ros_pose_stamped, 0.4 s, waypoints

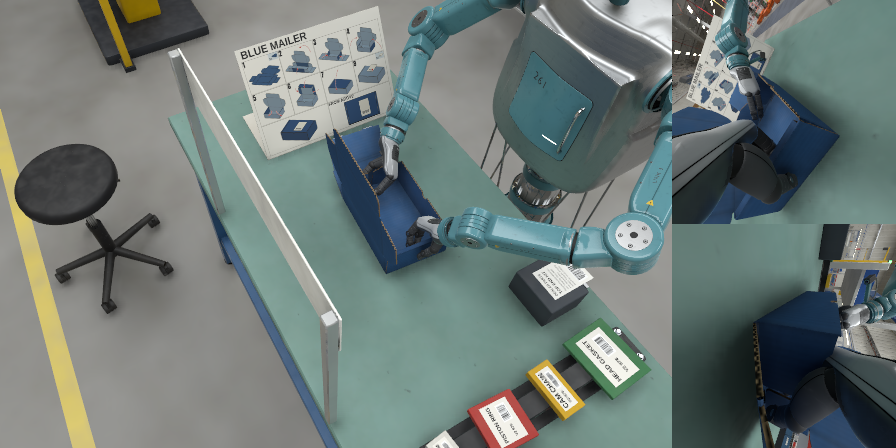R 522 -153 29, 79 -11 -60, 12 99 -3, 26, tips 15 26 124, 22 67 126, 4 67 125. L 512 90 41, 33 4 -94, 5 100 6, 3, tips 14 -37 123, 17 -55 124, 3 -56 125. Base. Camera 1007 574 1135, -27 -49 -83, -88 48 0
right_pose: {position: {x: 0.5224, y: -0.1531, z: 0.0290}, orientation: {x: 0.045, y: 0.893, z: -0.041, w: 0.446}}
right_gripper: {position: 0.0259}
right_thumb: {thumb_x: 0.0153, thumb_y: 0.0263, thumb_z: 0.1243}
right_index: {index_x: 0.0215, index_y: 0.0673, index_z: 0.1257}
right_middle: {middle_x: 0.0041, middle_y: 0.0671, middle_z: 0.1255}
left_pose: {position: {x: 0.5125, y: 0.0901, z: 0.0410}, orientation: {x: 0.032, y: 0.985, z: 0.028, w: 0.164}}
left_gripper: {position: 0.0034}
left_thumb: {thumb_x: 0.0143, thumb_y: -0.0372, thumb_z: 0.1226}
left_index: {index_x: 0.0167, index_y: -0.0554, index_z: 0.1239}
left_middle: {middle_x: 0.0030, middle_y: -0.0558, middle_z: 0.1245}
base: {forward: 0.0000, left: 0.0000, turn_left: 0.000}

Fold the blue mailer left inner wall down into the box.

right_pose: {position: {x: 0.5235, y: -0.1544, z: 0.0472}, orientation: {x: 0.046, y: 0.906, z: -0.047, w: 0.418}}
right_gripper: {position: 0.0417}
right_thumb: {thumb_x: 0.0153, thumb_y: 0.0163, thumb_z: 0.1243}
right_index: {index_x: 0.0213, index_y: 0.0763, index_z: 0.1257}
right_middle: {middle_x: 0.0041, middle_y: 0.0771, middle_z: 0.1255}
left_pose: {position: {x: 0.5133, y: 0.0906, z: 0.0405}, orientation: {x: 0.030, y: 0.986, z: 0.028, w: 0.164}}
left_gripper: {position: 0.0000}
left_thumb: {thumb_x: 0.0190, thumb_y: -0.0661, thumb_z: 0.1085}
left_index: {index_x: 0.0194, index_y: -0.0374, index_z: 0.1158}
left_middle: {middle_x: 0.0052, middle_y: -0.0439, middle_z: 0.1179}
base: {forward: -0.0001, left: 0.0000, turn_left: 0.000}
